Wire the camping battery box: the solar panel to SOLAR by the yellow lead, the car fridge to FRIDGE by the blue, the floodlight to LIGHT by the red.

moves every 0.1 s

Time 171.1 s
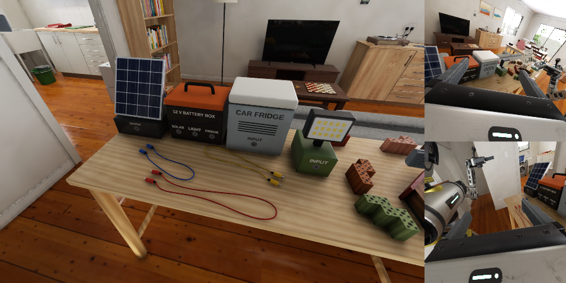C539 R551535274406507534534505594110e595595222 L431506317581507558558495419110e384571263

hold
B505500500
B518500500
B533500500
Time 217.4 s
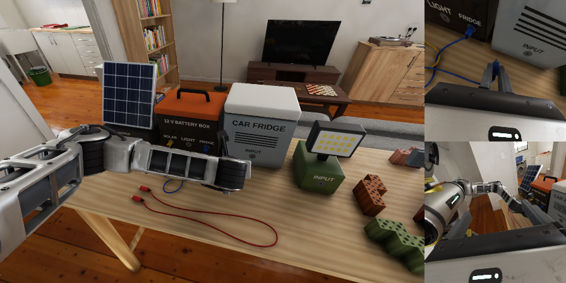C539 R551535274406507534534505594110e596595223 L514607352508567574600499490013e438558316

L548506492500511500500e535497502
L537507502500508500500e526501499
L525508513500505499500e518501499
L515507520500503499500
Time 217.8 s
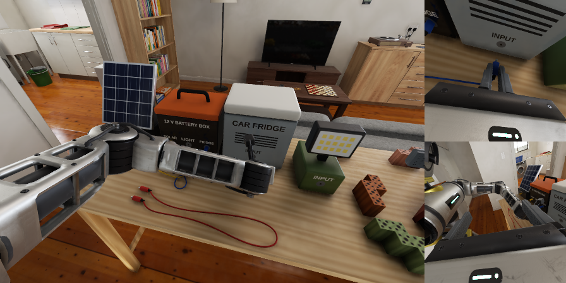C539 R551535274406507534534505594110e595595222 L530610353516567573598500478013e451557316

L508506520
L503503512
L500501504
hold
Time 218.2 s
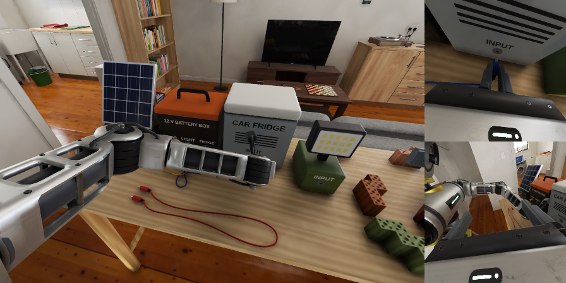C539 R551535274406507534534505594110e596595223 L532611358518567572597499477013e453557316

hold
L500500500
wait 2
L500500501
L501501503500500501500
L501501505
L501501505
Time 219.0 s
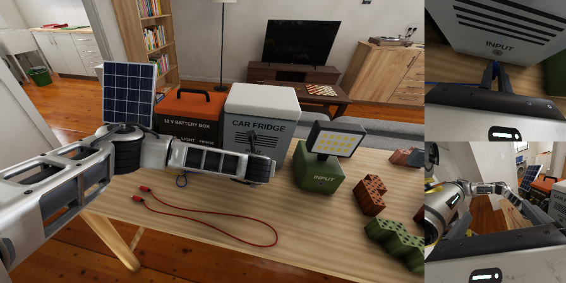C539 R551535274406507534534505594110e596595223 L533611359517567572597500477013e453557316

L501500504499500500500
L501500505
L501500505
L501501505
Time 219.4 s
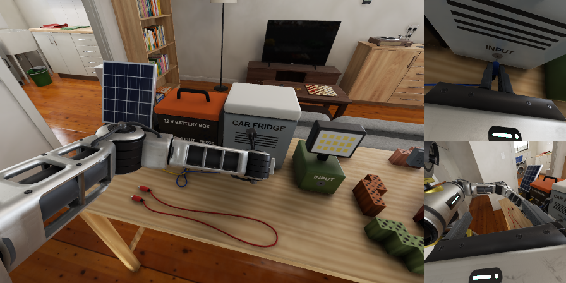C539 R551535274406507534534505594110e596595223 L533612361517568572597500477013e454557316

L501500505
L501500505
L502500505
L502500505
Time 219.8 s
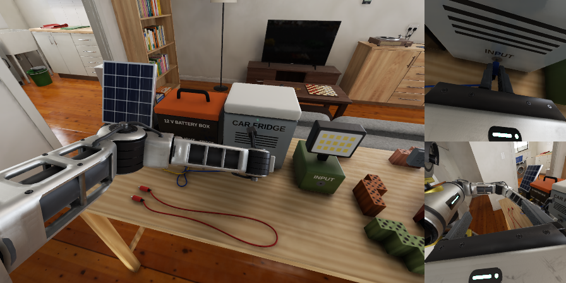C539 R551535274406507534534505594110e596595223 L534612364517568572597500477013e455557316

L501500505
L501500506
L502500508
L502500509
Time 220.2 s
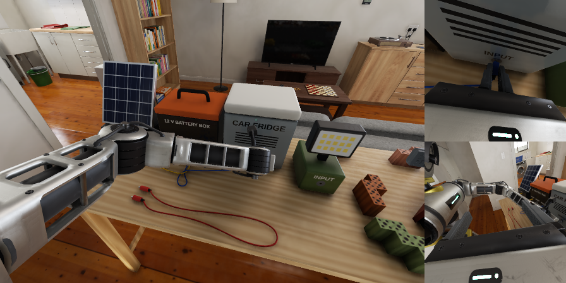C538 R551535274406507534534505594110e596595223 L534612365517568571597500477013e456557316

L502500510501500500500
L502500512
L502499510
hold
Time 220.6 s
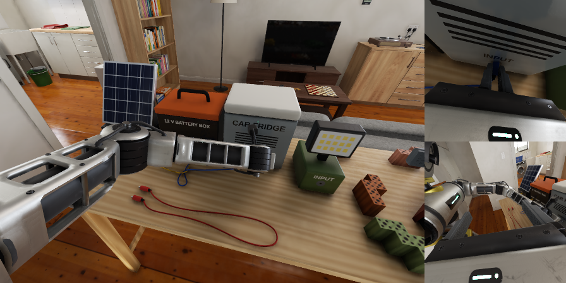C538 R551535274406507534534505594110e596595223 L534612366516569571597501477013e457557316

hold
L501499506
L500499503
L500500500
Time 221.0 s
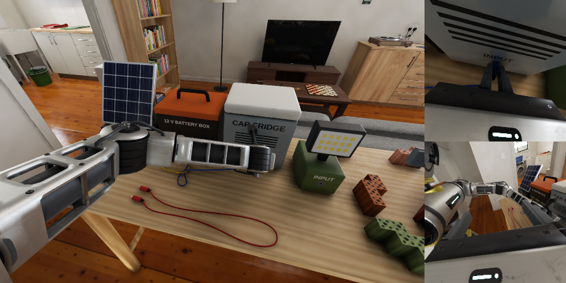C539 R551535274406507534534505594110e596595223 L534612366516569571597500477013e456557316

L500500499
hold
L500499499
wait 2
L500500498500500500517
hold
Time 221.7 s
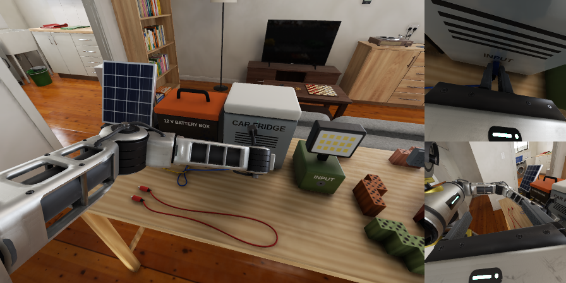C539 R551535274406507534534505594110e596595222 L534612366517568572597500477022e456557316

hold
L499500500
L498493497500500500506
L497482491
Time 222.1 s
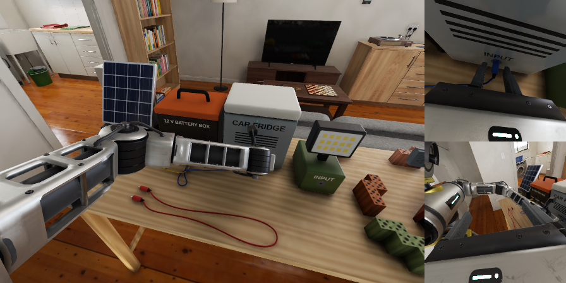C539 R551535274406507534534505594110e596595223 L534611364517568572597500477036e455556316

L491475484500498500500
L482475478500494500500
L471481479500490500500
L460491485500485500500e481496502
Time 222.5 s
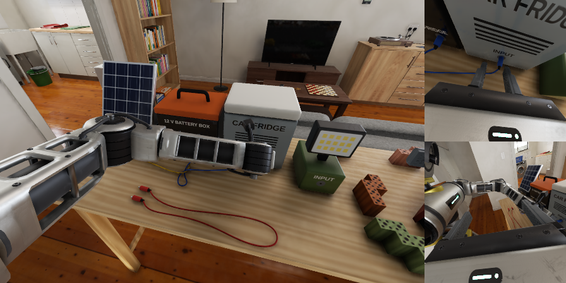C539 R551535274406507534534505594110e596595223 L526601356511568573599500485036e449553318

L453497490500482500500e481492502
L451500492500481501500e483482504
L451500491500480501500e487477504
L451499491500480501500e486473504
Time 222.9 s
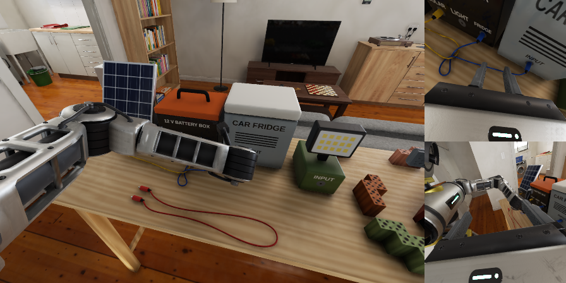C539 R551535274406507534534505594110e595595222 L506600352491567573599500512036e441547319

L450499491500480500500e485476502
L450500490500480500500e486480500
L451500490500480501500e486478500
L451499490500480501500e483486498
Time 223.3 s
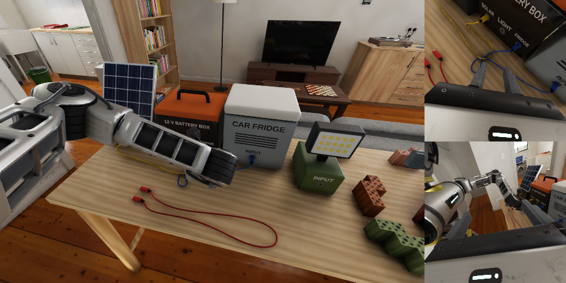C539 R551535274406507534534505594110e595595222 L484600347470567568592500540036e434537319

Re501500501 L451499490500480500500e476496496
L451499489500480500500e472500494
L451500489499481501500e471503492
L453499489500481501500e472502491
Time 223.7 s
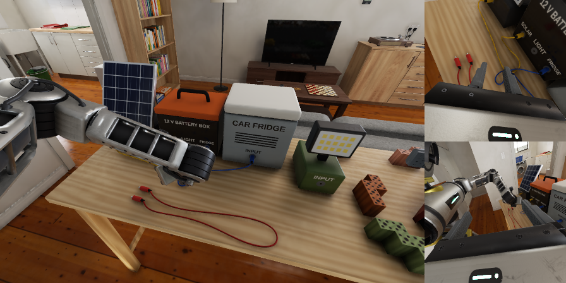C539 R551535274406507534534505594110e595595222 L463599342452567556576500565036e422536316

L455501488500481500500e473501490
L458504489500483500500e474502489
L469510493500488501500e483505492
L485519496500494501500e495510497
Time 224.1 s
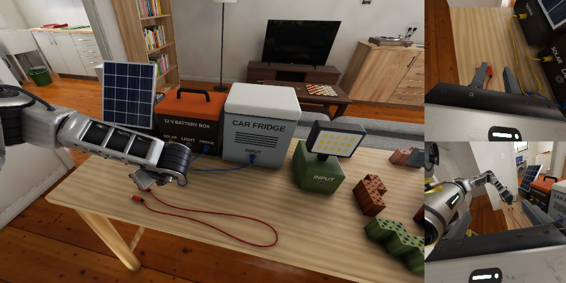C539 R551535274406507534534505594110e596595223 L447600338440567544559500580036e412537312

L496519499500498500500e502510500
L500510500e502503501
Le502499501
hold
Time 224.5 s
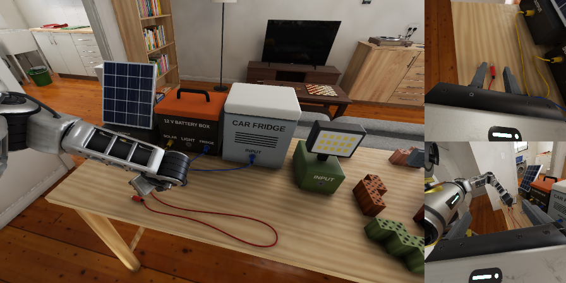C539 R551535274406507534534505594110e596595223 L444606337439567542557500582036e412539312

hold
hold
L497511503500499500496
L494523506500498500494
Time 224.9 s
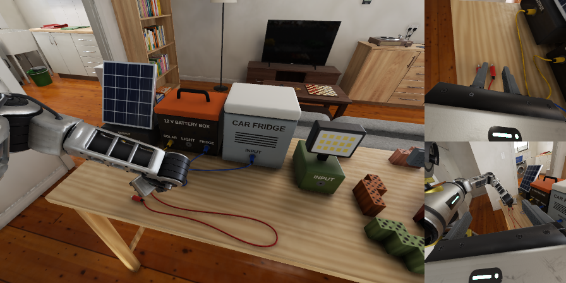C539 R551535274406507534534505594110e596595223 L443609338438567541556500583030e413540312

L495527506500498500500
L497524504
L498521501
L499517500
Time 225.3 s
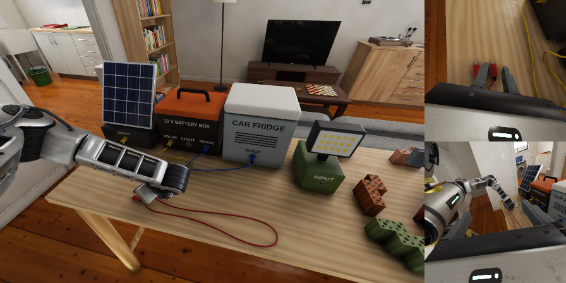C539 R551535274406507534534505594110e596595223 L442620340438567540555500584030e414545312

L500510500
hold
hold
L500500500500500500470
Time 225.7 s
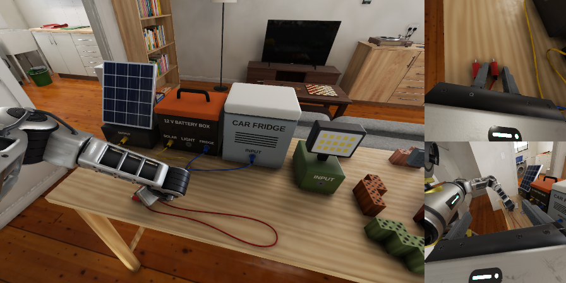C539 R551535274406507534534505594110e596595223 L442621340438567541555500584030e415547312

hold
hold
hold
hold
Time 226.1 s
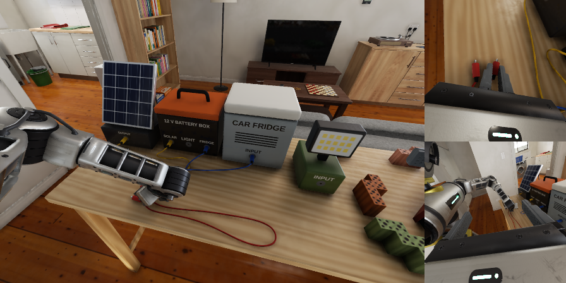C539 R551535274406507534534505594110e596595223 L442621340438567541555500584014e415547312

hold
L500486500
L501471501
L503465504500504500500
